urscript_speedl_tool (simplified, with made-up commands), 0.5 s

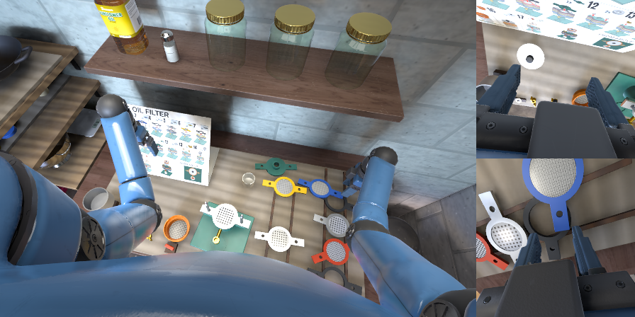R 439 854 345, -14 99 -8, 40 13 91, 46. L -355 704 438, 0 100 0, 98 0 -19, 94. Base. Camera 1734, 0 87 49, 100 0 0

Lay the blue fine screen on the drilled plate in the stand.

right: speedl(in_tool([-0.007, 0.007, 0.024, 0.02, -0.01, 0.01]), a=5)
right: rq_move(131)
left: speedl(in_tool([0.000, 0.000, 0.000, 0.00, 0.00, 0.00]), a=5)
left: rq_move(0)
set_base([0.000, 0.000, 0.000])
